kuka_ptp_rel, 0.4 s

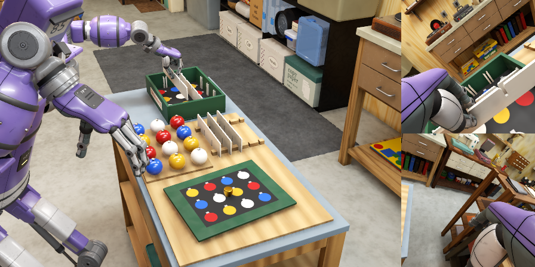R joints 137 54 -50 100 -100 113 -141, 489 -271 408, 0 0 -100, 100 0 0, 96, tips 15 -12 123, 21 106 124, 4 106 125, -13 107 122. L joints 113 130 -88 105 84 -44 14, 255 657 127, 6 6 -100, -82 -57 -8, 0, tips 15 -39 125, 24 -54 125, 6 -53 125, -10 -43 56. Torso joints 348. Base. Camera 815 -796 825, -25 81 -53, 96 29 -2

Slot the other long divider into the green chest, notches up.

R: PTP_REL {A1 0.39, A2 -0.20, A3 0.04, A4 -0.28, A5 0.01, A6 0.25, A7 -0.08}
L: PTP_REL {A1 1.21, A2 -0.32, A3 -3.37, A4 -0.12, A5 -1.82, A6 2.23, A7 0.68}
SET_torso({t1 -2.1})
